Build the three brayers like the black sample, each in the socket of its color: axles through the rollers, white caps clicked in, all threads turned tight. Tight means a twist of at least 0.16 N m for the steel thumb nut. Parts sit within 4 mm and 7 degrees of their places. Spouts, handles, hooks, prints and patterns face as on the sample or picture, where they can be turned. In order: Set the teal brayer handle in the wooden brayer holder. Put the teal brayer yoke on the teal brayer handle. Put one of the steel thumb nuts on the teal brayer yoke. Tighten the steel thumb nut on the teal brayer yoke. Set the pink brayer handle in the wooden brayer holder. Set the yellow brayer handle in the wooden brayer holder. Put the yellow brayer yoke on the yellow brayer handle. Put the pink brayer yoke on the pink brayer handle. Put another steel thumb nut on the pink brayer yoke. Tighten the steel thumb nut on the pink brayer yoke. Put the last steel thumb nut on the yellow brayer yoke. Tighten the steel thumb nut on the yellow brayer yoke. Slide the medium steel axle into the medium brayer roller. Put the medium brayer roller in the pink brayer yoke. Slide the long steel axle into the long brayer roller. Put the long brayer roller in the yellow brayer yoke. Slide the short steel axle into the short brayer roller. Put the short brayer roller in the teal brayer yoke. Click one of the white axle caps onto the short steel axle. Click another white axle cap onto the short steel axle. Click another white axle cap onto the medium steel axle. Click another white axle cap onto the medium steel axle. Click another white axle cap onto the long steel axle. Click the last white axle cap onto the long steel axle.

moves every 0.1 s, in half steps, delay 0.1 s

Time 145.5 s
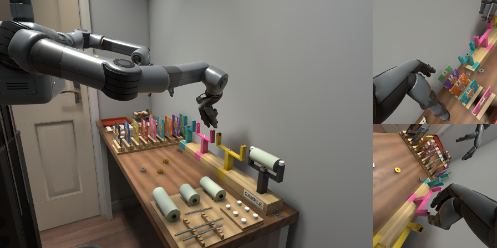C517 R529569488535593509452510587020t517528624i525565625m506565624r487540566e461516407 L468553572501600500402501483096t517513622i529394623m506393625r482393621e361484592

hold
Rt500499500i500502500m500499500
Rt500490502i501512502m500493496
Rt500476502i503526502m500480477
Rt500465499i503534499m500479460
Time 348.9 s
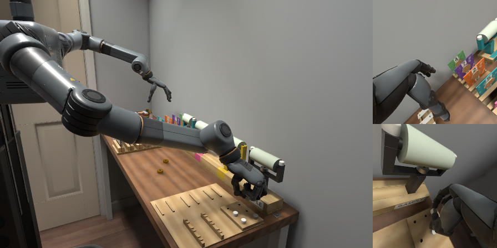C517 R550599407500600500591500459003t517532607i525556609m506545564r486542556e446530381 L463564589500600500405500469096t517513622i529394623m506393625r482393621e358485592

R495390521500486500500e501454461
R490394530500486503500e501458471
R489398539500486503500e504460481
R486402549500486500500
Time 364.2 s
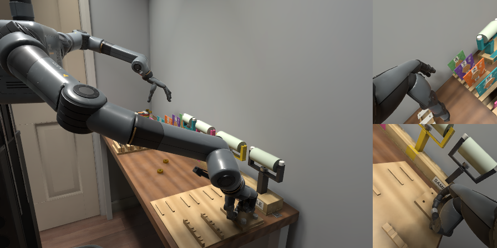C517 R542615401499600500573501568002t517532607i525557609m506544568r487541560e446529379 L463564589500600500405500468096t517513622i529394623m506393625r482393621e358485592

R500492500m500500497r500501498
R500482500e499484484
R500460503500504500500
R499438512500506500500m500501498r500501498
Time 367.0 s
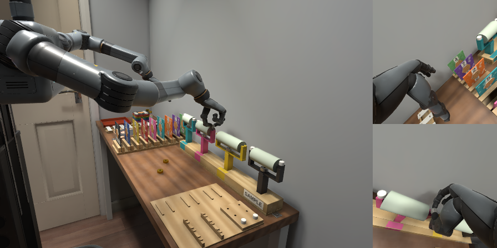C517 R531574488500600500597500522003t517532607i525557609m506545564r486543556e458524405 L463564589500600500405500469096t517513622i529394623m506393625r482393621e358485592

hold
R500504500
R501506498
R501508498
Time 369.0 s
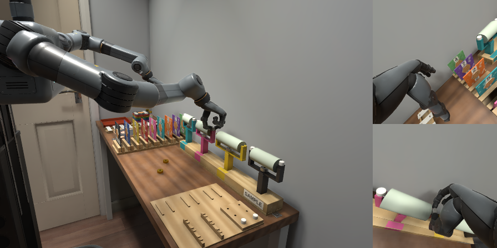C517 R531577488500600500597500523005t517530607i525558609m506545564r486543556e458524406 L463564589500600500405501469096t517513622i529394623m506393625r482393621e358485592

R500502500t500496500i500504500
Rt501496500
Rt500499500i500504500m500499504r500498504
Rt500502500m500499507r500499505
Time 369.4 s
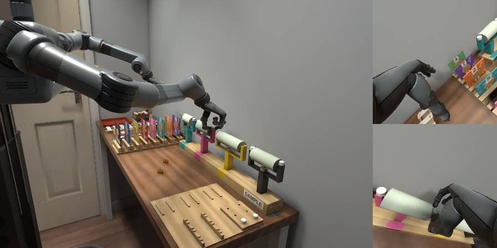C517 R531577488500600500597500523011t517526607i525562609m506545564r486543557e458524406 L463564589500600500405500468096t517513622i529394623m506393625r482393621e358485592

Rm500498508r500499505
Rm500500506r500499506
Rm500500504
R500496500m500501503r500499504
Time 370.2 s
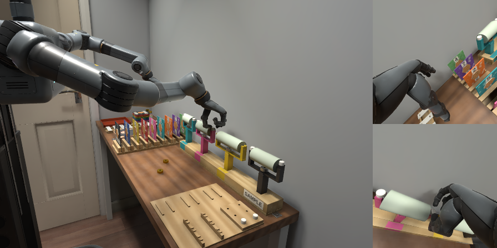C517 R532574488500600500597500523009t517529607i525564609m506544575r487541567e458523405 L463564589500600500405500469096t517513622i529394623m506393625r482393621e358485592

R500494500
hold
hold
Ri500499499
Rt500504500i499495499
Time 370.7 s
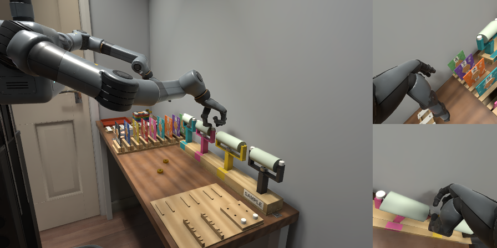C517 R532574488500600500597500523009t517529607i525563609m506544575r487541567e458523405 L463564589500600500405500469096t517513622i529394623m506393625r482393621e358485592

hold
Rt500504500i499495500
Rt500503500i499496500
Ri499496500
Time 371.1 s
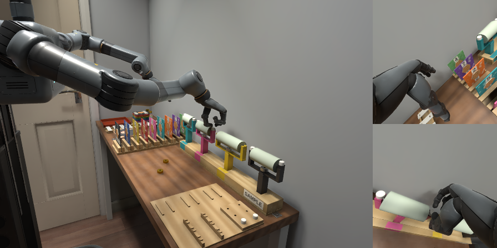C517 R532574488500600500597500523002t517533607i525558609m506544575r487541567e458523405 L463564589500600500405500469096t517513622i529394623m506393625r482393621e358485592

Rt500502500i499495500
Rt500503500i499496500
Rt500504500i499495500
Rt500504500
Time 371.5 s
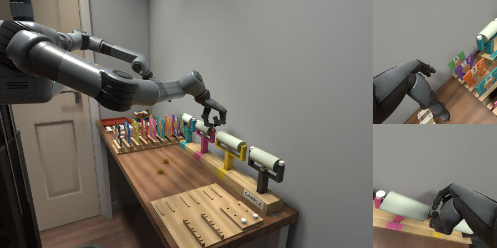C517 R532574488500600500597500523000t517536607i524552609m506544575r487541567e458523405 L463564589500600500405500469096t517513622i529394623m506393625r482393621e358485592

Rt500504500i500498500
Rt500504500
Rt500504500
Rt501501499i500498499
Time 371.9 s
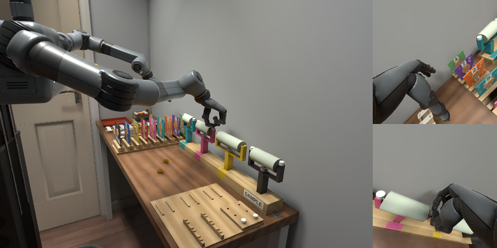C517 R532574488500600500597500523000t517540608i524551609m506544575r487541567e458523405 L463564589500600500405500469096t517513622i529394623m506393625r482393621e358485592

Rt501502498i500497498m500500498r500500497
Rm500500497
R500504500r500500497
R500510500t500502499i500498499m500500497r500500497
R498514499m500500497
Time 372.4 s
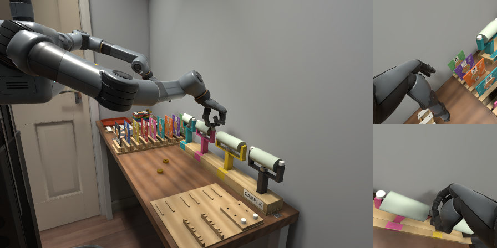C517 R532574488500600500597500523000t517539607i524550608m506544572r487541563e458523405 L463564589500600500405500469096t517513622i529394623m506393625r482393621e358485592

R498514499
R498520499t501504499i500495498r500500499
R499524502t502507497i500493496m500500497r500501498
R499528502r500500497
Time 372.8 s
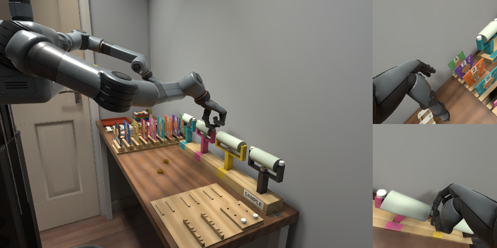C517 R532575487500600500597499522000t517540606i524550608m506544569r487541561e458524405 L463564589501600500405501469096t517513622i529394623m506393625r482393621e358485592

R499532502m500500497r500500497
R498532499t502507498m500500497r500501497
R497532498499500504500r500501498
Rm500501498r500501498
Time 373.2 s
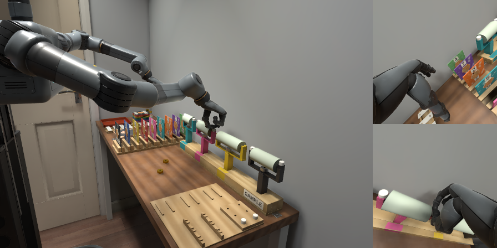C517 R532576488501600501597499523000t517540605i524551607m506544565r487542558e458524406 L463564589501600500405501469096t517513622i529394623m506393625r482393621e358485592

Rr500501499
hold
R498528499t502505499i500495498r500500501
R498520499t501497501i500505500m500499505r500498504
R498504496t500488503i501514501m500501507r500500506
R500484493499502502500t501486503i502516502m500498508r500498508
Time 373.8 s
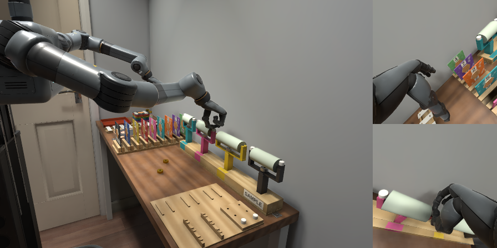C517 R532576488500600501597500523000t517540605i524552607m506544566r487541559e458524405 L463564589501600500405501468096t517513622i529394623m506393625r482393621e358485592

R505462479500506500500t500483503i501515502m500499507r500499507
R509446460500510500500t500491501i500506501
R513446438500514500500t500497500
R518454417500518500500t500501500e497474450
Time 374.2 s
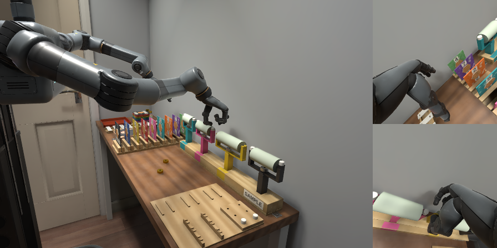C517 R533568482499600500598501517016t517524608i526568609m506543574r487540567e458521400 L463564590500600500405500468096t517513622i529394623m506393625r482393621e358485592

R523466403500520500500e491478444
R527474398500522500500e489482447
R525482397500522500500e487486451
R524486399500522500500e484488454
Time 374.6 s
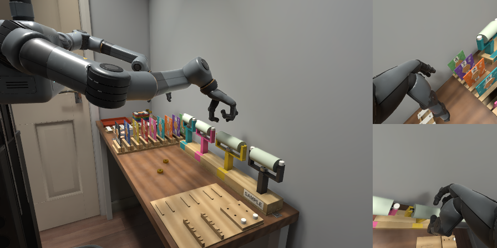C517 R538561461500600501600500502014t517525608i526567609m506543575r487540567e456517388 L464564589500600500405500469096t517513622i529394623m506393625r482393621e358485592

R524494399499522502500e483488458
R525502397499522502500e484488461
R527510396498522499500
R525518397498520499500
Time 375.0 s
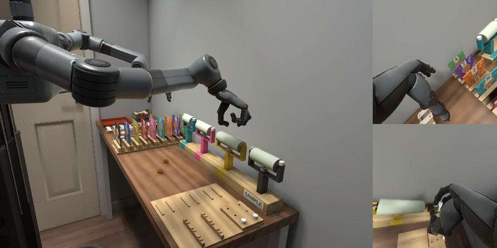C517 R544560439499600501599501486014t517525608i526567609m506543575r487540567e452515379 L463564589500600500405500469096t517513622i529394623m506393625r482393621e358485592

R525528402500520500500
R522538405500522500500
R520552411500522500500
R520562418500522500500
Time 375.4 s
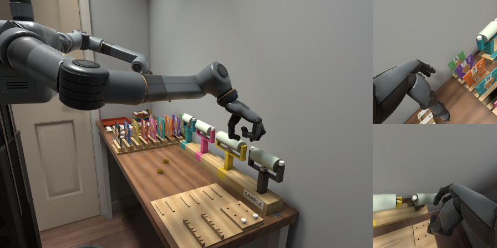C517 R549566418499600501595501470014t517525608i526567609m506543575r487540567e449516375 L463564589500600500405501469096t517513622i529394623m506393625r482393621e358485592

R517574429498522499500e496518505
R515584439498522499500
R513592452500522500500
R509600464500522500500
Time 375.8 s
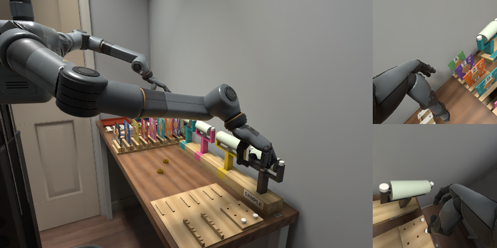C517 R553583403499600500589501455014t517525608i526567609m506543575r487540567e449522378 L463564589500600500405501469096t517513622i529394623m506393625r482393621e358485592

R506598475498520499500
R503596482498518499500
R501578491498516499500
R501556498500512497500
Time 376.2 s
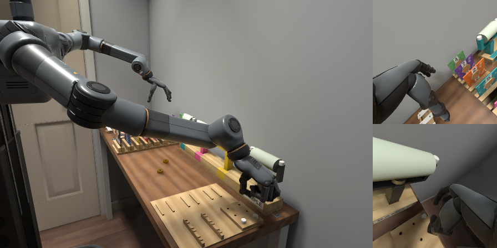C517 R554604398499600500582501443014t517525608i526567609m506543575r487540567e450530389 L464564589500600500405500469096t517513622i529394623m506393625r482393621e358485592

R502530501
R500510500500502500500
R500500500
hold
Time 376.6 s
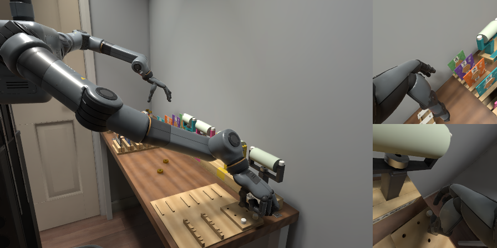C517 R554609398500600500580501439014t517525608i526567609m506543575r487540567e450532393 L463564589500600500405500468096t517513622i529394623m506393625r482393621e358485592

hold
R500502500
R500508500
R500516500
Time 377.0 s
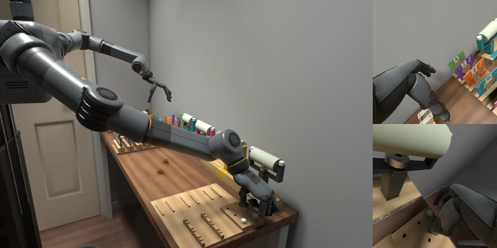C517 R554610398499600500580501439014t517525608i526567609m506543575r487540567e450532393 L463564589500600500405500469096t517513622i529394623m506393625r482393621e358485592

R500520500498500499500
R500520500
R499516502
R500510500
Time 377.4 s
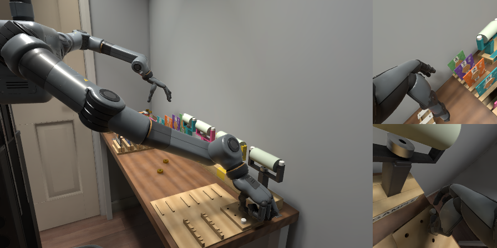C517 R554614398500600500580500439014t517525608i526567609m506543575r487540567e451534397 L464564589500600500405500469096t517513622i529394623m506393625r482393621e358485592

hold
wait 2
Rt500503500i500496500
Rt500505500i500495500
Ri500495500
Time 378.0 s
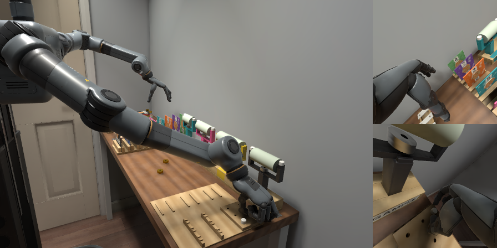C517 R554614398500600500580500439012t517526608i526566609m506543575r487540567e451534398 L463564589500600500405500469096t517513622i529394623m506393625r482393621e358485592

Ri500495500
Ri500495500
Rt500501500i500495500
Rt500502500i500495500
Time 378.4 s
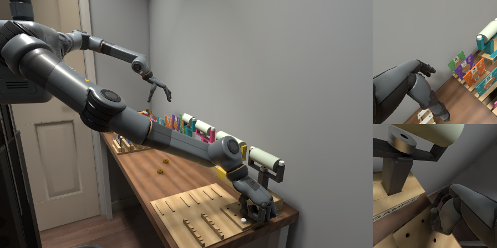C517 R554615398500600500580500439005t517530608i525559609m506543575r487540567e451534398 L463564589500600500405500469096t517513622i529394623m506393625r482393621e358485592

Rt500503500i500494500
Rt500501499i500498499
Rt501503498i500496497m500500498r500500498
Rt501507496i499494495m500500497r500500497
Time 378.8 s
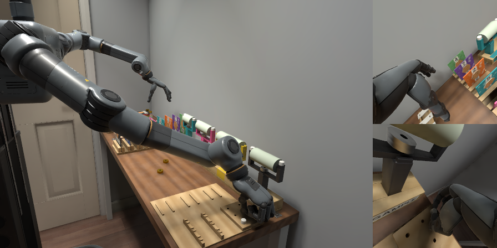C517 R554614398500600500580500439004t517530608i525557610m506543575r487540567e451534398 L463564589500600500405500469096t517513622i529394623m506393625r482393621e358485592

hold
Rt501509497i499492496m500500497r500500497
Rm500500497r500500497
Rm500500497
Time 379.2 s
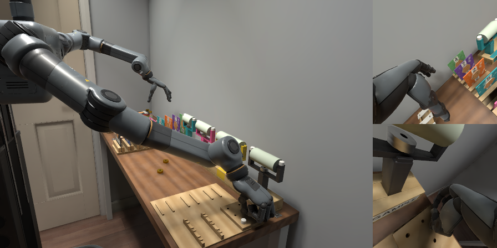C517 R554615398500600500580500439002t517531607i525556609m506544571r487540563e451534398 L464564589500600500405500469096t517513622i529394623m506393625r482393621e358485592

Rm500500497r500500497
hold
Rt502507497m500500497r500500497
R500492500
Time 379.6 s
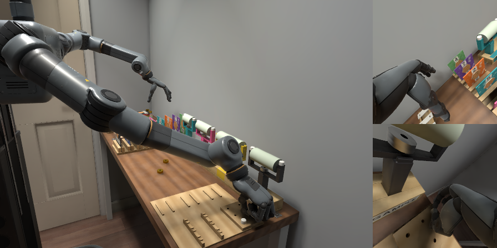C517 R554615398500600500580500439002t516532607i525556609m506544567r487540560e451534398 L463564589500600500405500468096t517513622i529394623m506393625r482393621e358485592

R500482500500498500500m500500497r500501498
R499462502500496500500
R498440503500492500500e494472444
R498418506500486500500m500501498r500501499
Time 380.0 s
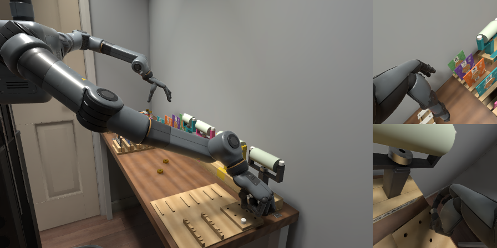C517 R554607399500600500581499442002t517532607i525556609m506544565r487541558e450531390 L464564589500600500405500469096t517513622i529394623m506393625r482393621e358485592

R497404510500482500500
R496398519500478500500
R494400528502478501500
R492404539502478501500e496458465
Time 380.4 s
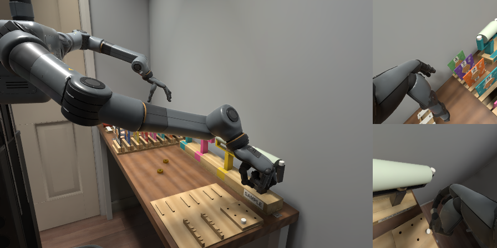C517 R553586402501600500589499454002t517532607i525556609m506545563r487542557e448523378 L463564589500600500405500469096t517513622i529394623m506393625r482393621e358485592

R490406547500478500500e503458475
R489414556499478502500
R486422567500480503500
R483432577502480501500
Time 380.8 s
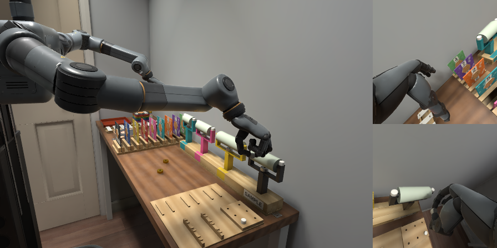C517 R551568414500600500595500469002t517532607i525556609m506545563r487542557e449516375 L463564589500600500405500469096t517513622i529394623m506393625r482393621e358485592

R483442584500478500500
R480454589500478500500
R478464595502478501500e518490523
R479478601502478501500
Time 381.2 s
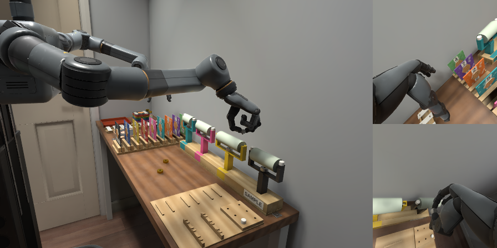C517 R547557433500600500599500485002t517532607i525556609m506545563r487542557e452513378 L463564589500600500405500469096t517513622i529394623m506393625r482393621e358485592

R479488601500480500500
R477500602500480500500
R477508602502478501500
R477520600502478501500
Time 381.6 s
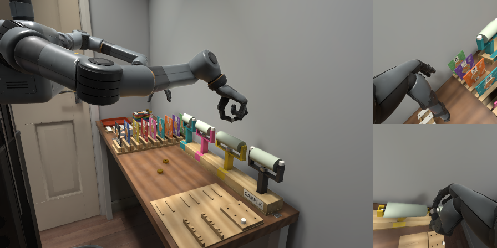C517 R542556455500600500600500500002t517532607i525556609m506545563r487542557e456515387 L463564589500600500405500468096t517513622i529394623m506393625r482393621e358485592

R479532594500478500500e514512545
R481544587500480500500
R483554574500480500500
R487558555501482498500
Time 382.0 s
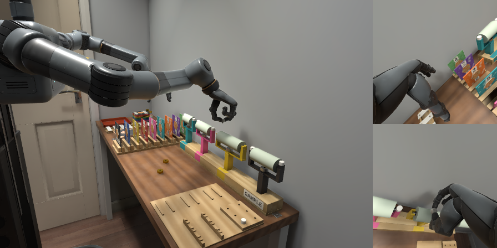C517 R537565474499600500599501516002t517532607i525556609m506545563r487542557e458519397 L463564589500600500405500468096t517513622i529394623m506393625r482393621e358485592

R492554534501488498500
R495536516
R496520505502498501500
R500506500500498500500
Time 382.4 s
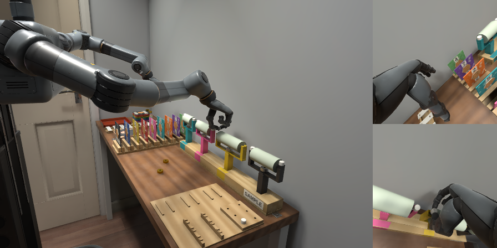C517 R536574479500600500598500522002t517532607i525556609m506545563r487542557e457523400 L464564589500600500405500469096t517513622i529394623m506393625r482393621e358485592

hold
R500498500
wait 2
R500504500
R500508500
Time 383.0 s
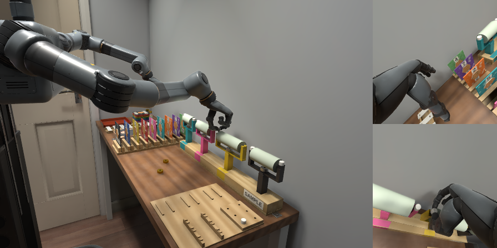C517 R536574479500600500598500522002t517532607i525556609m506545563r487542557e457523400 L463564589500600500405500469096t517513622i529394623m506393625r482393621e358485592

R500510500
R500510500
R500510500
R500508500
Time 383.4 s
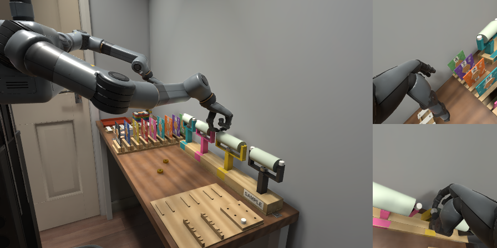C517 R536576479500600500598500522002t517532607i525556609m506545563r487542557e457524401 L463564589500600500405500469096t517513622i529394623m506393625r482393621e358485592

hold
hold
hold
Rt503507498i499491495r500501499
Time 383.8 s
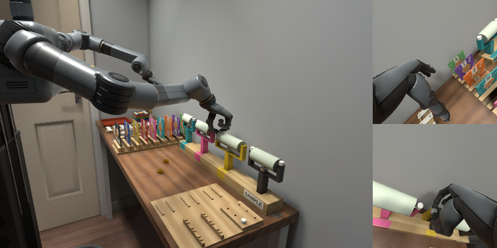C517 R536577479500600500598500522003t517531607i525556609m506545563r487542557e457524401 L463564589500600500405501468096t517513622i529394623m506393625r482393621e358485592

hold
hold
hold
hold
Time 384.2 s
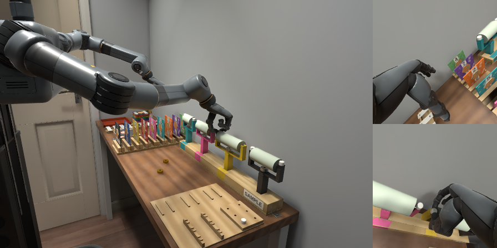C517 R536577479500600500598500522003t518531608i525556609m506545563r486543556e457524401 L463564589500600500405501468096t517513622i529394623m506393625r482393621e358485592

hold
hold
hold
Rt501504499i500496498
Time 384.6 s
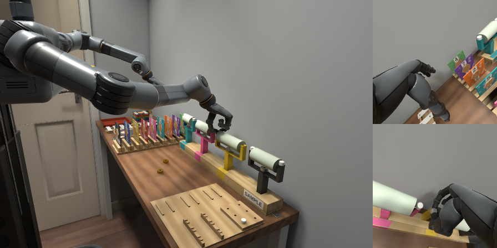C517 R536577479500600500598500522003t518531608i525556609m506545563r486543556e457524401 L463564589500600500405501469096t517513622i529394623m506393625r482393621e358485592

Rt499500500i500499500
Rt500499500i500501500
Rt500498500i500502500
Rt500498500i500503500
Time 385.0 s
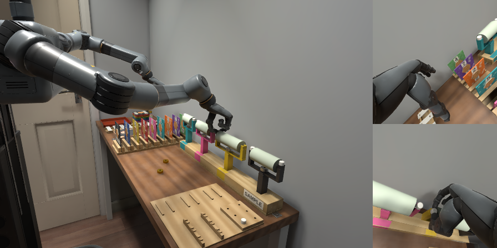C517 R536577479500600500598500522005t517530608i525557609m506545563r486543556e457524401 L463564589500600500405501469096t517513622i529394623m506393625r482393621e358485592

Rt500497500i500503500
Rt500496500i500504500
Rt500499500i500505500m500499504r500498504
Rt500502500m500500506r500497506
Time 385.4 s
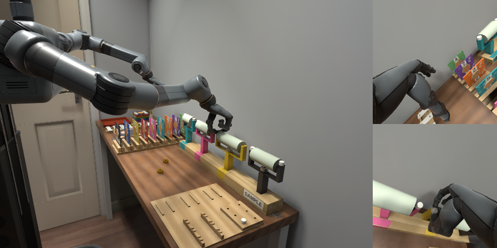C517 R536577478500600500598500522010t517526608i525561609m506545563r486543556e457524401 L464564589500600500405500469096t517513622i529394623m506393625r482393621e358485592

Rm500500506r500498507
Rm500500506r500499506
Rm500500506r500500505
hold
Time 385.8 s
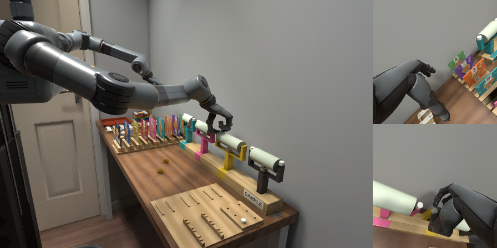C517 R536577479500600500598500522009t517529608i525564609m506544571r487540564e457524401 L463564589500600500405500469096t517513622i529394623m506393625r482393621e358485592

Rm500500503
R500496500
R500488500
R499484502
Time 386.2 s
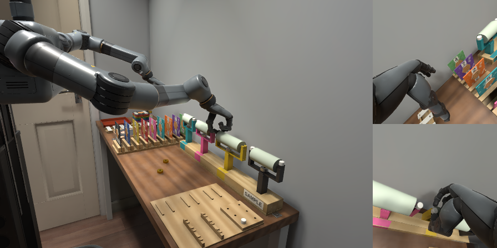C517 R536576479500600500598500522009t517529608i525564609m506544574r487540566e457524401 L463564589500600500405500469096t517513622i529394623m506393625r482393621e358485592

R496484505502498501500
R496488505
hold
hold
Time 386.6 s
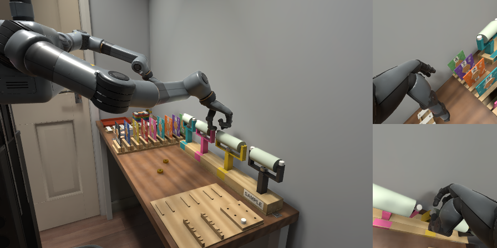C517 R536573479499600501597500523009t517529608i525564609m506544575r487540566e457523400 L463564589500600500405500469096t517513622i529394623m506393625r482393621e358485592

R500500500
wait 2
Rt500504500i500495500
hold
Rt500504500i500494500
Rt500503500i500494500
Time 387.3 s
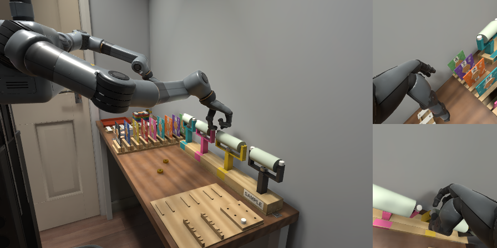C517 R536573479499600501597501523004t517532608i525560609m506544575r487540566e457523401 L463564589500600500405500469096t517513622i529394623m506393625r482393621e358485592

Ri500494500
Rt500502500i500494500
Rt500503500i500495500
Rt500504500
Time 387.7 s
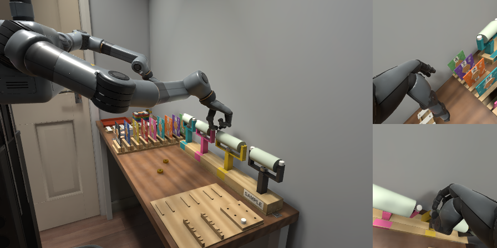C517 R536573479499600501597501523000t517534608i524553610m506544575r487540566e457523401 L463564589500600500405500469096t517513622i529394623m506393625r482393621e358485592

Rt500504500
Rt500505499i500499499
Rt500505499
Rt500501499i500498499
